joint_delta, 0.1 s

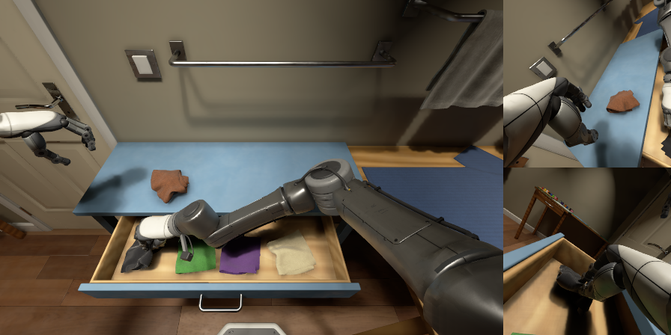R joints 66 6 -104 85 -7 -13 77, 399 313 774, 1 38 -93, 3 93 38, 0, tips 17 40 135, 26 55 136, 6 58 136, -11 51 132. L joints 108 110 -117 122 120 -30 -27, 528 447 1042, 13 -11 -99, -76 63 -17, 47, tips 13 -19 134, 25 -82 135, 7 -82 135, -11 -83 131. Torso joints 714. Base. Head 0 47. Camera 134 4 1412, 68 0 -73, 0 -100 0

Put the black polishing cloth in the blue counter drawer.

R497503500500498502498499t502516495i498493497m500494497r500500500 L500500500500500500500499t500500500i500500500m500500500r500500500 B500500500 E499500
